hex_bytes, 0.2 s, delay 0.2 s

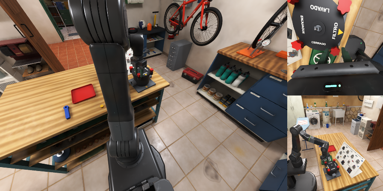R -35 425 599, 0 100 0, 76 0 -65, 42. Base. Camera 586, 0 74 67, 100 0 0

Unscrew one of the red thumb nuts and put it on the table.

7FD7FE8057FF7FED879F1800800800
